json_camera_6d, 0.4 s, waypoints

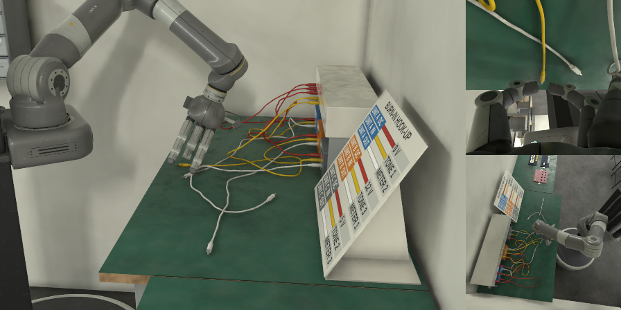R -125 0 1497, -41 87 28, -6 28 -96, 16, tips 0 -21 158, 30 125 157, 0 18 160, -30 125 157. Base. Camera 560, 0 -94 -35
{"arm": {"position": [-0.125, 0.000, 1.497], "rotation": [0.911, 0.408, 0.062, -0.060, 0.279, -0.958], "gripper": 0.016, "thumb": [0.000, -0.021, 0.158], "index": [0.030, 0.125, 0.157], "middle": [0.000, 0.018, 0.160], "ring": [-0.030, 0.125, 0.157]}, "base": [0.000, 0.000, 0.000]}

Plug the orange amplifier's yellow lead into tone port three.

{"arm": {"position": [-0.126, 0.008, 1.499], "rotation": [0.909, 0.413, 0.048, -0.076, 0.279, -0.957], "gripper": 0.016, "thumb": [0.000, -0.021, 0.158], "index": [0.030, 0.125, 0.157], "middle": [0.000, 0.018, 0.161], "ring": [-0.030, 0.125, 0.157]}, "base": [0.000, 0.000, 0.000]}
